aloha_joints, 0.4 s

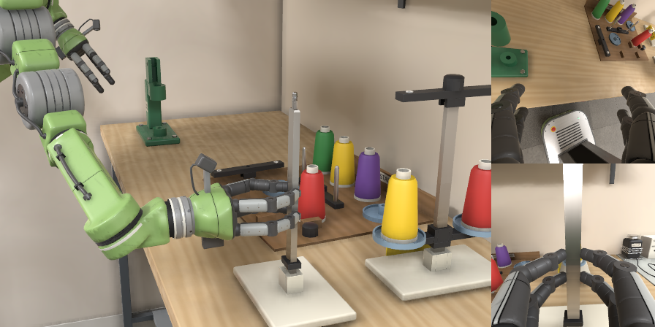R joints 85 1 44 26 124 -89 6, 361 -676 163, 98 -21 3, -21 -98 0, 14, tips 18 -15 147, 18 16 146, -18 15 146, -18 -15 146. L joints 38 -40 34 133 107 -150 123, 332 187 211, 45 -47 -76, -32 -88 35, 126, tips 18 74 147, 18 -74 147, -18 -74 147, -18 74 147. Torso joints 763. Base. Camera -117 -1440 516, 45 84 -31, 88 -47 -1
[0.669, -0.703, 0.590, 2.317, 1.865, -2.611, 2.152, 1.00, 0.018, 0.074, 0.147, 0.018, -0.074, 0.147, -0.018, -0.074, 0.147, -0.018, 0.074, 0.147, 1.488, 0.022, 0.773, 0.445, 2.156, -1.551, 0.100, 0.11, 0.018, -0.015, 0.147, 0.018, 0.016, 0.146, -0.018, 0.015, 0.146, -0.018, -0.015, 0.146, 0.763, 0.000, 0.000, 0.000]

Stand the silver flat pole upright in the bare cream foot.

[0.669, -0.703, 0.589, 2.318, 1.864, -2.611, 2.152, 1.00, 0.018, 0.074, 0.147, 0.018, -0.074, 0.147, -0.018, -0.074, 0.147, -0.018, 0.074, 0.147, 1.493, 0.030, 0.765, 0.443, 2.158, -1.558, 0.096, 0.00, 0.018, -0.001, 0.141, 0.019, -0.004, 0.138, -0.017, -0.004, 0.138, -0.017, 0.004, 0.138, 0.763, 0.000, 0.000, 0.000]
